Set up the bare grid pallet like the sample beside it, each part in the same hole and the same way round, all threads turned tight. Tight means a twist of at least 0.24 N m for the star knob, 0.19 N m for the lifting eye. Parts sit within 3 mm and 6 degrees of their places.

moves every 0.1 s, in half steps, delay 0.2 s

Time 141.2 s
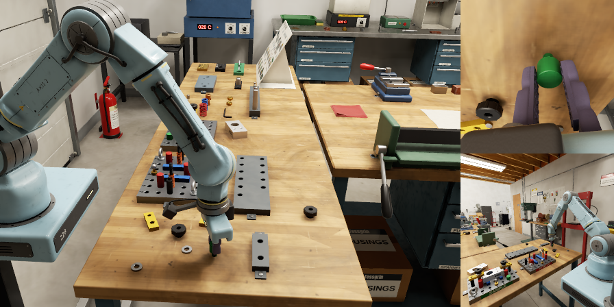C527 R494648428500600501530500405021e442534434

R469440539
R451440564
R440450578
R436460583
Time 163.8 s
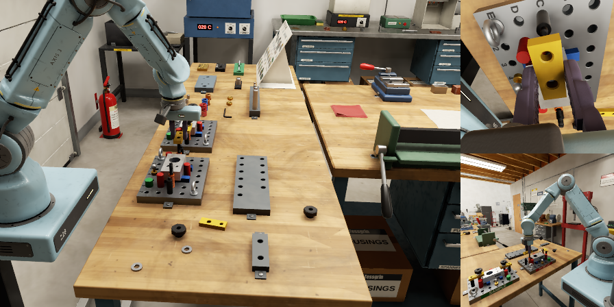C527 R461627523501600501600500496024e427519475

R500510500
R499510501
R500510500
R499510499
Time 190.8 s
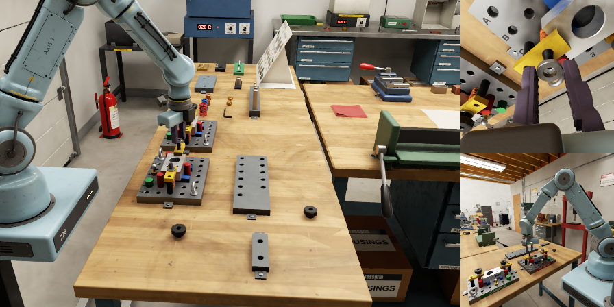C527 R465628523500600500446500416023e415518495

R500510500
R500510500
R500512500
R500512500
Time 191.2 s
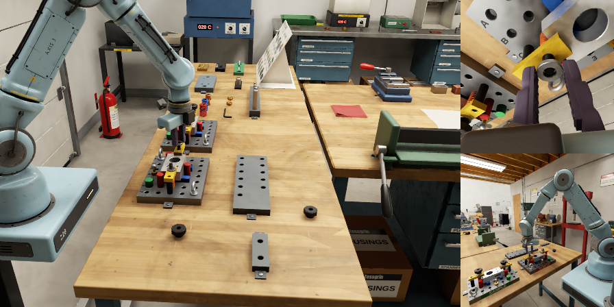C527 R465630523501600500446500416023e416519496

R500510500
R500510500
R500510500
R501510501
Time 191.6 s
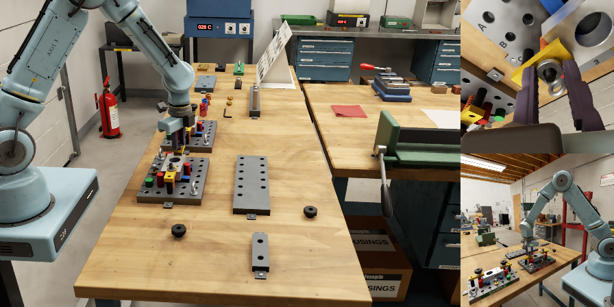C527 R465632523500600500446500416023e417520497

R500510500
R500508500
hold
hold
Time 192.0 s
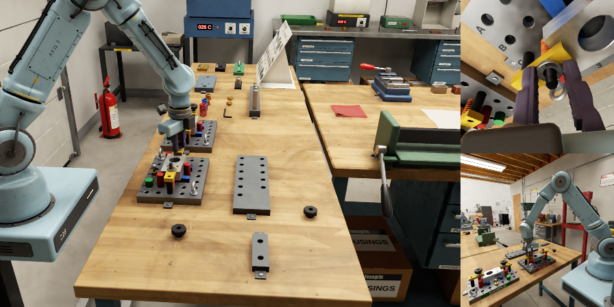C527 R465634523501600500446500416023e418521497

R500500500
hold
hold
hold
R500500500500500500520
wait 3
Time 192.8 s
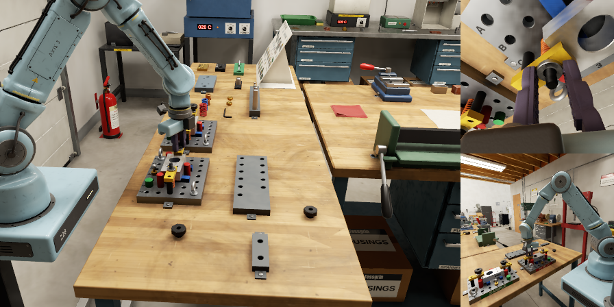C527 R465634523501600500446500416025e418521497

hold
R501498501
R503490503
R501470501
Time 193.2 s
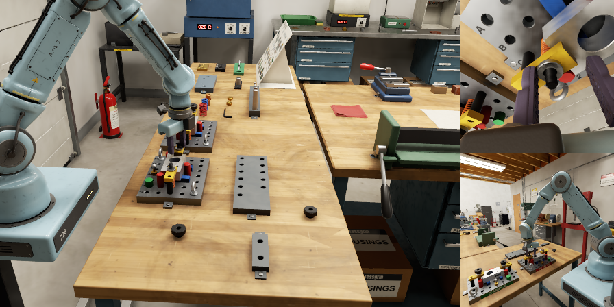C527 R465634523501600500446500416043e418521497

R501454496500496500500
R502450480500484500500
R504462457500472500500
R506478426500466500500
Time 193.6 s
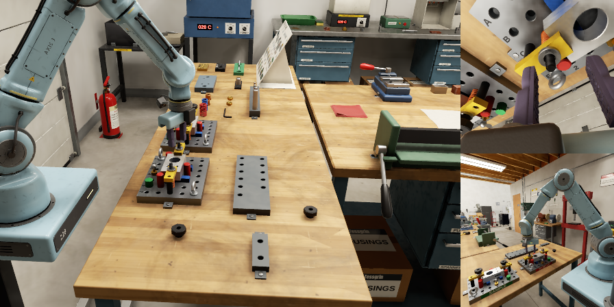C527 R466627523501600500449500414043e416519495

R507492402500466500500
R508502392499470501500
R508510389499472501500
R508516392500474500500
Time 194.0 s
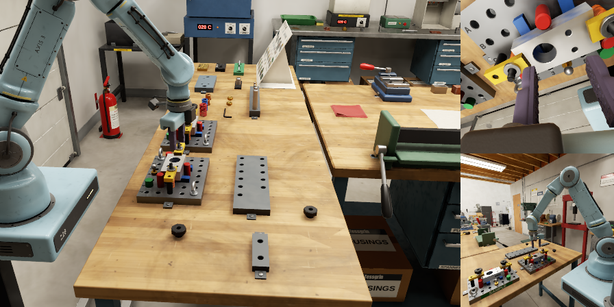C527 R467623505501600500471500404043e414514484

R508520392500476500500
R508524392500476500500
R508528395500476500500
R508532392499476501500
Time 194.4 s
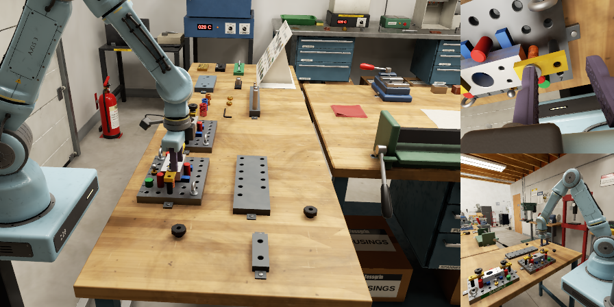C527 R469626482501600500490500401043e417513472

R508536395499474501500
R508544401500470500500
R505550409500466500500
R503550435500468500500
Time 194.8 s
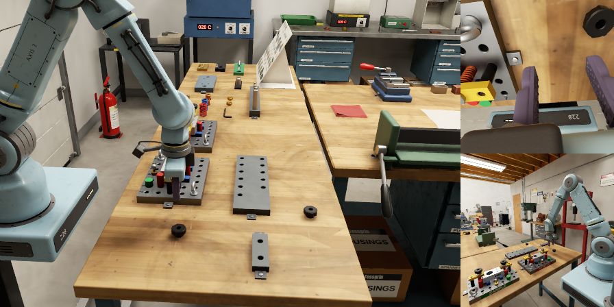C527 R471634459500600500509500400043e423515461

R502546466499474499500
R501526487499486499500
R500508497
hold
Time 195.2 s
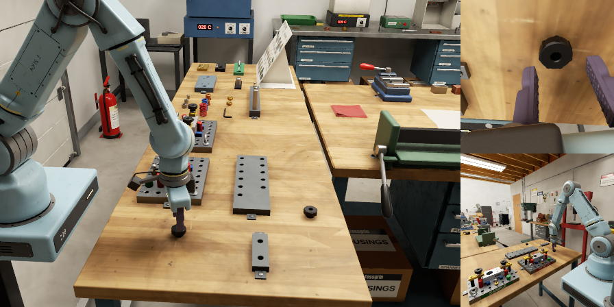C527 R472644447500600500531500405043e432522449

hold
R499510501
R499518501
R500522500
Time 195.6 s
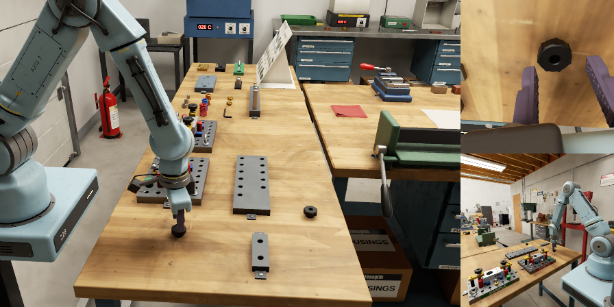C527 R472644447501600500531500405043e432522449

R500522500
R500520500
R501516499
hold
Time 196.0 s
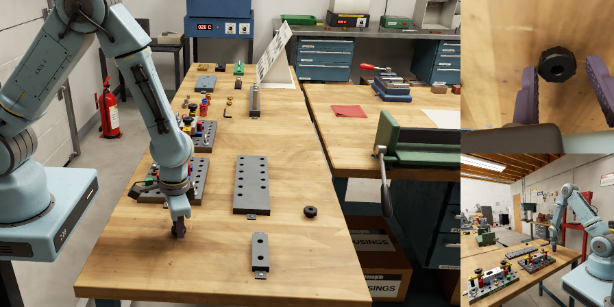C527 R471649447500600500531500405043e436524449

R500502500
hold
hold
R500500500501500501460
R500500500501500501460
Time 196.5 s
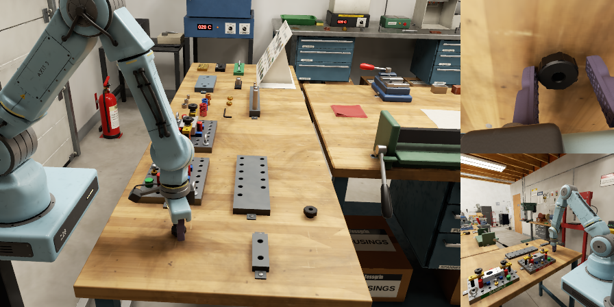C527 R471651447500600500530500405043e437525449

R500500500500500500460
R500500500500500500466
hold
hold
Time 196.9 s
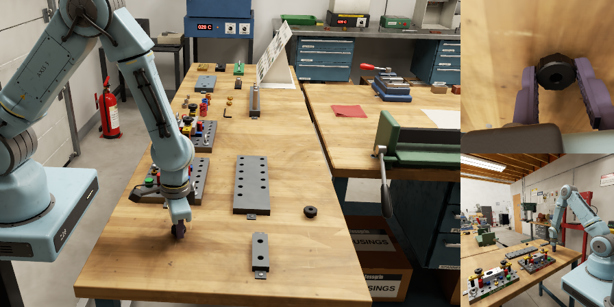C527 R471651447500600500530500405033e437526449

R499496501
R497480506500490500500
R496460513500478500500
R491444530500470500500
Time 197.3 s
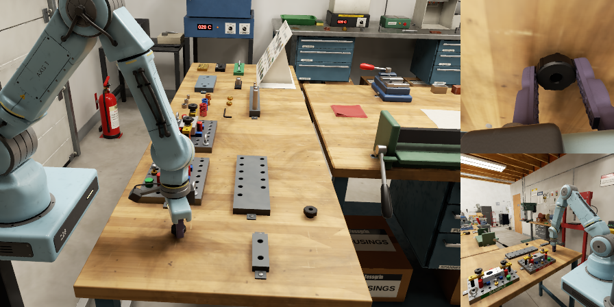C527 R471650448500600501531501405033e437525449

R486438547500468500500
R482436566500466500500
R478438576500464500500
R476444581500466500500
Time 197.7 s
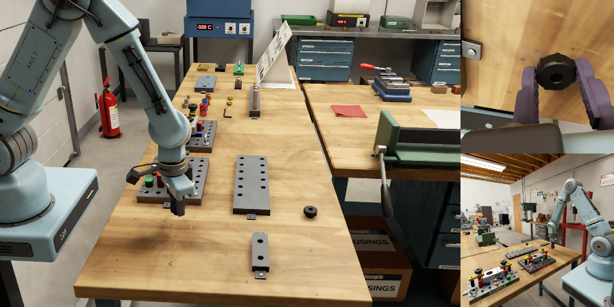C527 R469638455500600500551500414033e428518451

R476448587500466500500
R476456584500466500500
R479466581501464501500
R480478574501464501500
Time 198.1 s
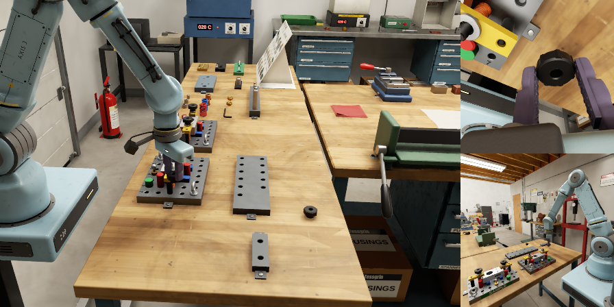C527 R463625475500600500574500433033e414510460

R482492563500464500500
R487508543500466500500
R492518523500472500500
R498514511500484500500
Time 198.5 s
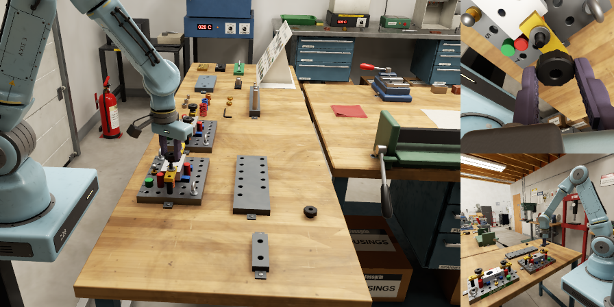C527 R460622488500600500588500452033e412509463

hold
R500500500501500499500
hold
hold
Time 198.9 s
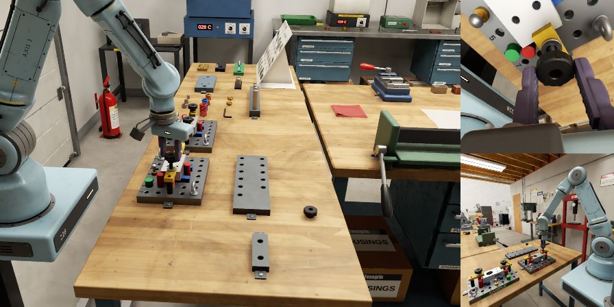C527 R459625490500600500592500462033e414510464

hold
R499504499500500503500
R499508499499500504500
R499510499
R500510500
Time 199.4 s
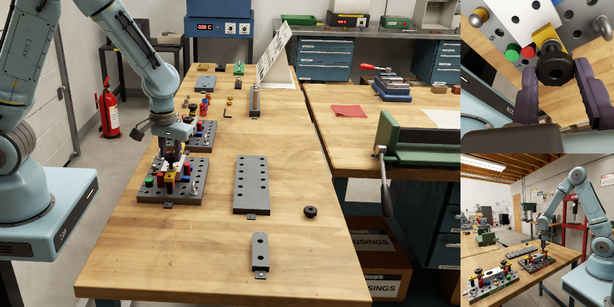C527 R459625490500600501592500461033e414511464

R500510500
R500510500
R500510500
R500510500
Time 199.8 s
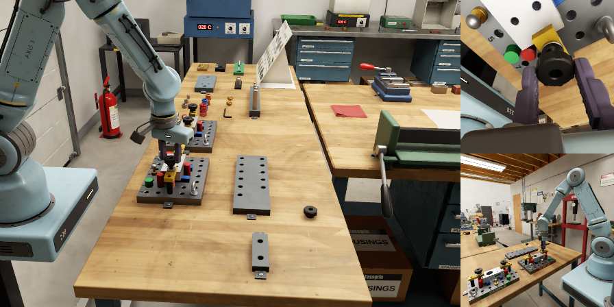C527 R459627490499600500592501461033e416512464

hold
R500500500
hold
hold
hold
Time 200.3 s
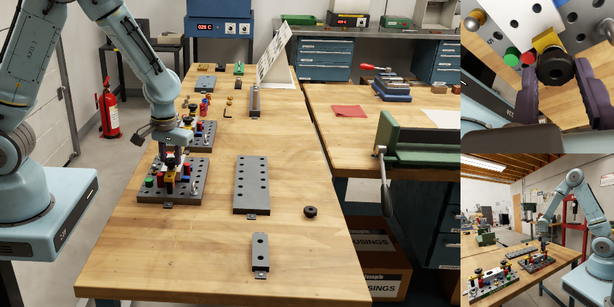C527 R459628490499600500592501461033e417512465

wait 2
R500500500501506499500
R501500501503520497500
R504500507501556499500
R509500511500594500500
R513500509500610500500
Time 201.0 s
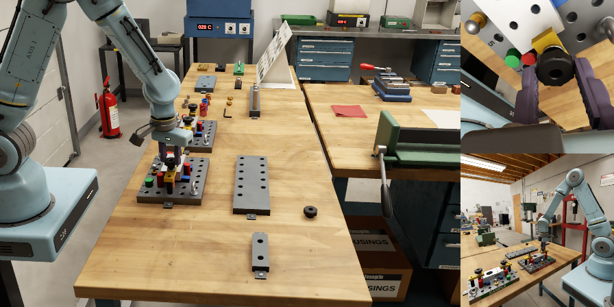C527 R459628490499600501590501456033e417512465

R514500508500616500500
R516500504500616500500
R518500501501616501500
R517500497500614503500
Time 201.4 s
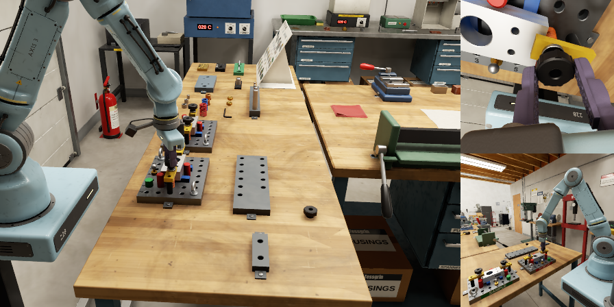C527 R461628492500600501534501406033e416512471

R517500494500614503500
R515500490500614500500
R514500485500616500500
R509500484499614501500
